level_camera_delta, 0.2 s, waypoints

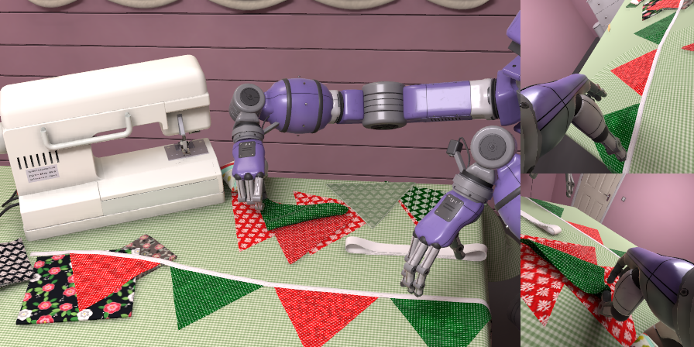R -63 985 1431, 8 95 -30, -10 -29 -95, 8, tips 18 30 106, 18 64 108, 6 44 72, -10 40 66. L 226 909 1123, 0 100 0, 82 0 57, 96, tips 15 12 123, 21 -106 124, 4 -106 125, -13 -107 122. Camera 1001, -4 53 85, 100 7 0

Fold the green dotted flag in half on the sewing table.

R506483500500500500502t500498500i500501500m500500501r500501500 L500500500500500500500
